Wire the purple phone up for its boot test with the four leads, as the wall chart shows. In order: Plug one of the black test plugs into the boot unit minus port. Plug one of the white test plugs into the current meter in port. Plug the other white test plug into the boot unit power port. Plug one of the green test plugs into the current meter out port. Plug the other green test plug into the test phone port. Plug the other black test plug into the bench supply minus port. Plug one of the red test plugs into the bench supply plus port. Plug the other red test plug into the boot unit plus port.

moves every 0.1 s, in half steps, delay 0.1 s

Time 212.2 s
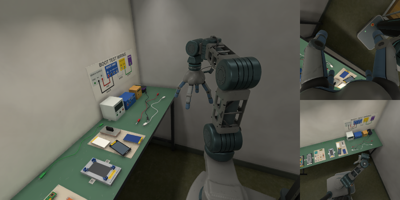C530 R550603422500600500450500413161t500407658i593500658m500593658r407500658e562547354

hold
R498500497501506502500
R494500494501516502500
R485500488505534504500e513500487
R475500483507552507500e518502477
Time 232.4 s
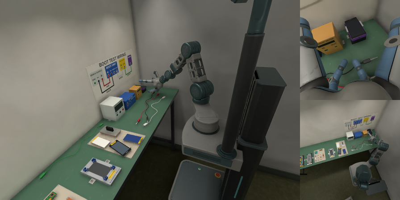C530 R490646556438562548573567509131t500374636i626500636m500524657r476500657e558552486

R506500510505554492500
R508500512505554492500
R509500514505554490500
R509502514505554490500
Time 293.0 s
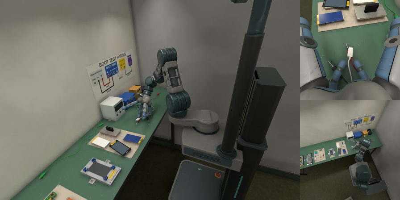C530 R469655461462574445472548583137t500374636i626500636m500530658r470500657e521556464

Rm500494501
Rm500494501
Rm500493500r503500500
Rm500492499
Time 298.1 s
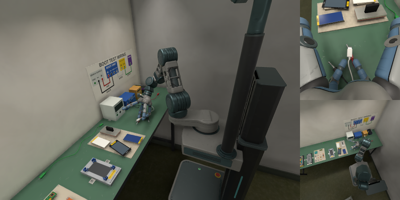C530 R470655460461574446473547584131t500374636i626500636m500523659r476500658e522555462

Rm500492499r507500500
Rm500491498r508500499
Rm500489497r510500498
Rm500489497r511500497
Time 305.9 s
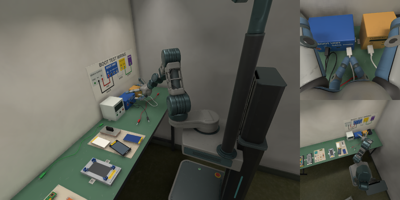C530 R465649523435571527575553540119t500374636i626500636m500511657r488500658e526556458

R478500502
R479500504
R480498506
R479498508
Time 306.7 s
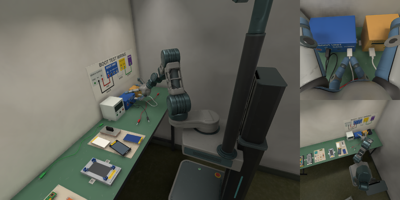C530 R463649523435572526575553540120t500374636i626500636m500512658r486500658e525556459

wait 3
R490498504501500502500
R500500500
R502500499
R502500499
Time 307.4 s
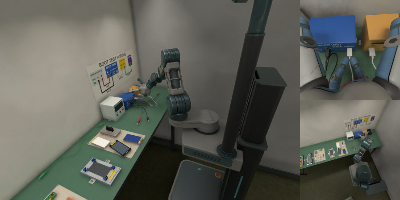C530 R463650523435572526575553540119t500374636i626500636m500512657r486500658e525556459

R500498500500500500500
hold
hold
hold
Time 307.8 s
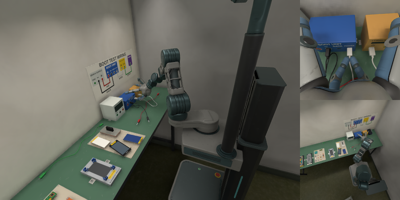C530 R463650523435572526575553540119t500374636i626500636m500512657r486500658e525556459

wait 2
Rm500500499r504500498
Rm500507500r493500500
hold
Rm500506500r493500500
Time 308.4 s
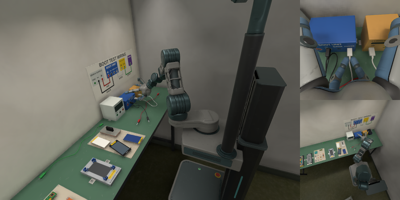C530 R463649523435572526575553540124t500374636i626500636m500516657r482500658e525556459

Rm500506500r494500500
Rm500506500r494500500
Rm500507500r493500500
Rm500507500r495500499
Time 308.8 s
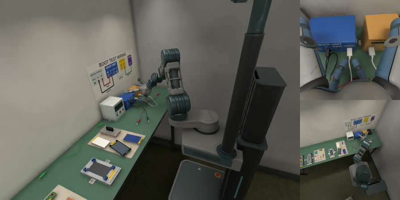C530 R464649523435572526575553540131t500374636i626500636m500523657r475500658e525556459

hold
hold
hold
R504490495
R506478487500498500500
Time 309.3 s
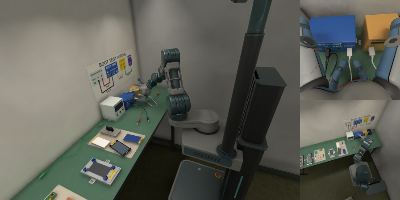C530 R464649523435572526575553540136t500374636i626500636m500528657r472500657e525556458

R509464466502492499500
R510456441503486498500
R507456417506480498500
R499460401508476497500
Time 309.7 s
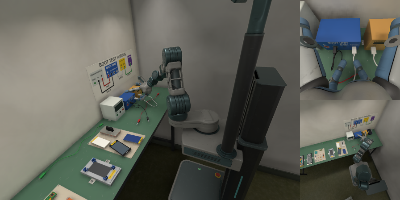C530 R465641514434571523572551546136t500374636i626500636m500528657r472500657e528551447

R488468396508474497500
R483474395508472497500
R476476395508472497500
R471478395508472497500
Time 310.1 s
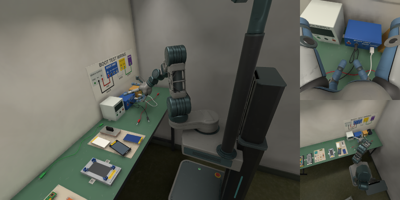C530 R463635492432571515563547562136t500374636i626500636m500528657r472500657e529548430

R464480395506472498500
R461484397507472500500
R458486401507474500500
R454486401507474500500
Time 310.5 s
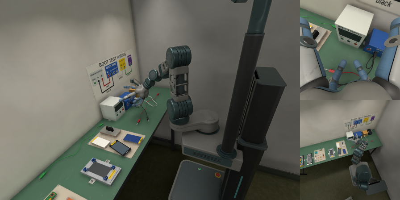C530 R457631473430571507551543574136t500374636i626500636m500528657r472500657e530547419

R451488403507472500500
R446490404508472502500
R444494405508474502500
R441496407508476502500
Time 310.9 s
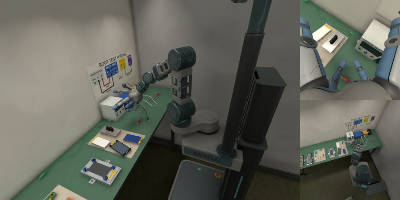C530 R445629450430571497534537586136t500374636i626500636m500528657r472500657e532547410

R437498412507476503500
R434502414507476503500
R430504416508476505500
R428506416508476505500
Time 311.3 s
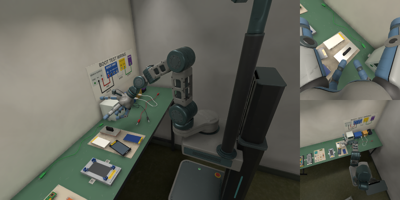C530 R433629433430571489520534592136t500374636i626500636m500528657r472500657e530547409

R425508420507476503500
R423510423505478504500
R421514427506480506500
R419518428506480506500e433526495
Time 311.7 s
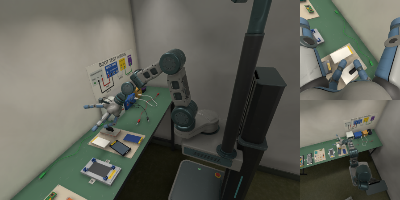C530 R416631414431570480501529596136t500374636i626500636m500528657r472500657e517550410

R418522431506478506500
R418526434506480506500
R418532441504480507500
R421540446503482505500
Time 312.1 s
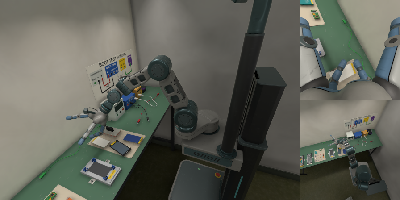C530 R399636399433569473486524596136t500374636i626500636m500528657r472500657e502557410

R438542461502486503500
R456536476502492503500
R479524492500496504500
R493514500
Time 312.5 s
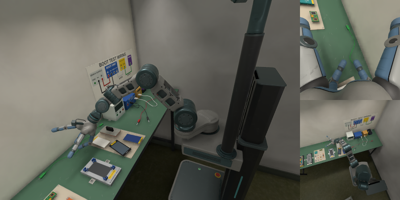C530 R387644390434568468476522595136t500374636i626500636m500528657r472500657e491564410

R498506504
hold
hold
hold
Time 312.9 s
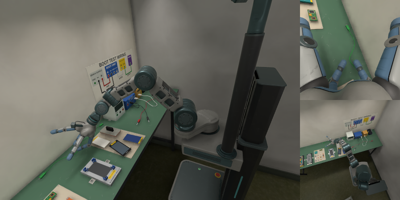C530 R386645391434567467476522595136t500374636i626500636m500528657r472500657e491565410

Ri489500509
Ri486500511
Ri486500511
Ri486500510
Ri485500509
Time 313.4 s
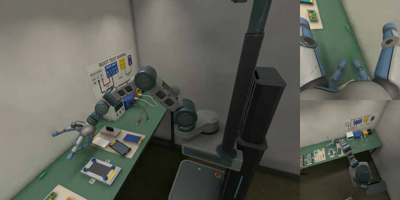C530 R386645391434567467476522595136t500374636i613500646m500528657r472500657e491565410

Ri485500508
Ri484500508
Ri484500507
Ri484500506
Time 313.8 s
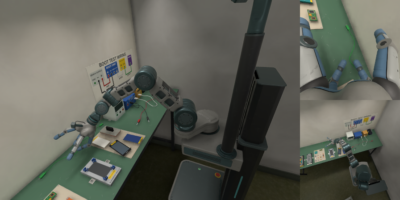C530 R386645391434567467476522595136t500374636i595500657m500528657r472500657e491565410

Ri484500505
Ri483500504
Ri483500504
Ri483500503
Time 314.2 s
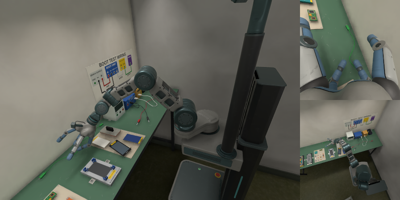C530 R386645391434567467476522595136t500374636i573500663m500528657r472500657e491565410

Ri503500498
Ri489500500
Ri490500500
Ri485500501
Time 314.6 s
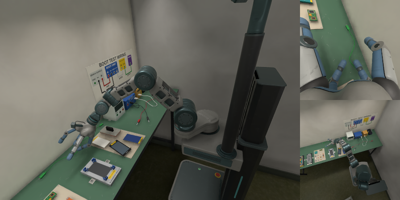C530 R386645391434567467476522595136t500374636i565500664m500528657r472500657e491565410

Ri490500500
Ri493500499
Ri495500499
Ri495500499
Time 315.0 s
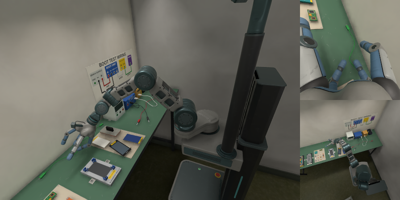C530 R386645391434567467476522595136t500374636i552500664m500528657r472500657e491565410

Ri495500498
Ri495500498
Ri495500498
Ri495500498
Ri495500498
Ri495500498
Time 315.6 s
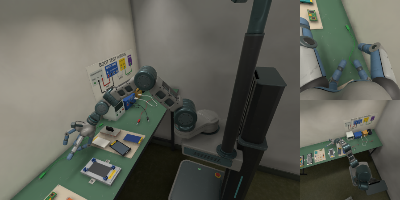C530 R386645391434567467476522595136t500374636i543500660m500528657r472500657e491565410

R497502502503498501500i495500498
R490504504505498504500i495500498
R479506508509496506500
R469508510511494510500i498500499
R460512516511494510500
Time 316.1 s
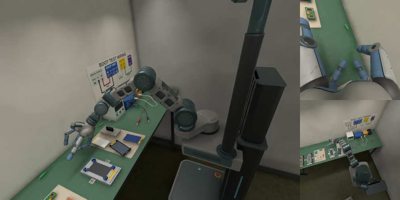C530 R383646392432567469473517595136t500374636i537500658m500528657r472500657e488567411

R458518520510494508500
R465528515506496506500
R476536511502498503500
R502530499
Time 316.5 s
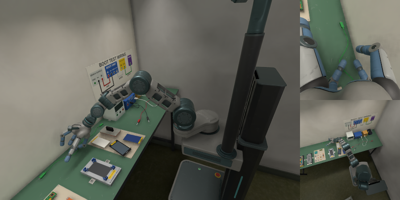C530 R375650395430565470469510595136t500374636i537500658m500528657r472500657e482573413

R526520488
R540508481
R546504476
R547502477
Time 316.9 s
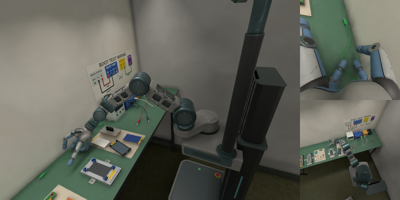C530 R379654393430565470468510594136t500374636i537500658m500528657r473500657e484572412

R546500476
R539500480
R531500482
R520500490
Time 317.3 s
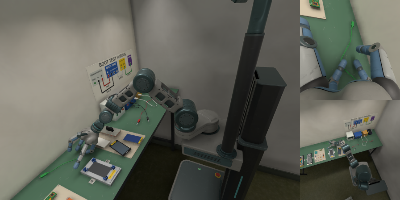C530 R389654388430565470469510594136t500374636i537500658m500528657r473500657e490566407

R510500496
hold
R502500499
Re506502494
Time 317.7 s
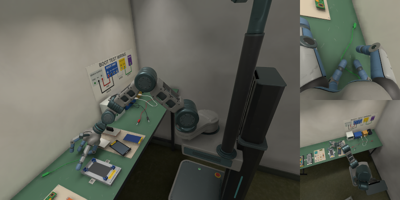C530 R391654387430565470469510594136t500374636i537500658m500528657r473500657e491565407

hold
hold
hold
R500500500501502497500
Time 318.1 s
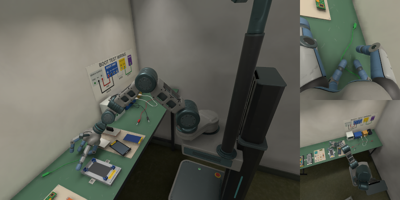C530 R392654387430565470469510594136t500374636i537500658m500528657r473500657e491566406

R502502499501504494500
R504502500503504486500
R508502497503506479500
R511504495503508472500
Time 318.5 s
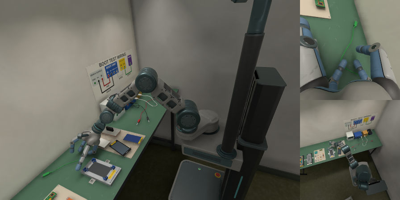C530 R393655387435571473473511596136t500374636i537500658m500528657r474500657e492565404

R517504496503510467500
R528504499505510466500
R537502502505508471500
R545502504504504481500r497500501
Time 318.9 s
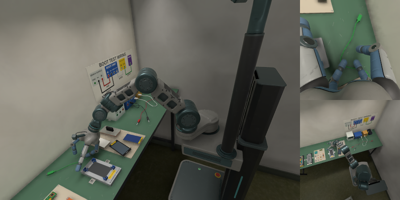C530 R397656387450584479481513597136t500374636i537500658m500528657r474500657e492565403

R545502504502502489500r494500502
R535502504r495500502
R520500502r493500503
R506492501497502499500r491500503
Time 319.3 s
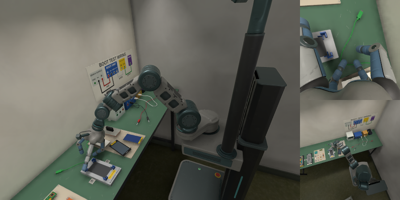C530 R405656387455587481483513598136t500374636i537500658m500528657r474500657e495562401

R497482499493504500500r490500503
R486466492485508502500r491500502
R473454484473516505500r501500500
R460454471466522510500r505500498
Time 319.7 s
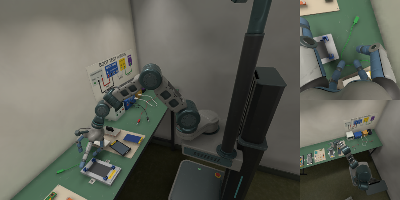C530 R404651386453585476487520597136t500374636i537500658m500528657r464500660e497561403

R451466460462526515500r507500498
R445482447463528516500
R443492444467528519500
R448500448476524518500
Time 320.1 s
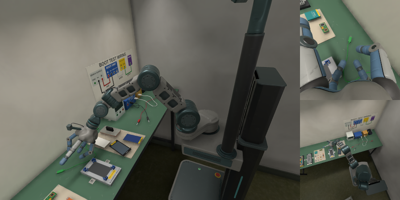C530 R393645377440572466503545589136t500374636i537500658m500528657r471500658e495562403

R457504459482520516500
R473504472489514512500
R487502487
R495500496498502504500
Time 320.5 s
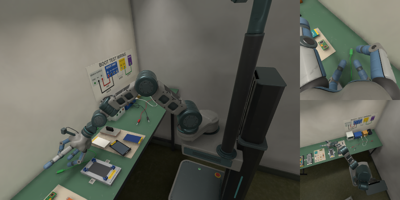C530 R385645369430562466509555583136t500374636i537500658m500528657r471500658e491566398

hold
R501500502500500500500
hold
R500500500
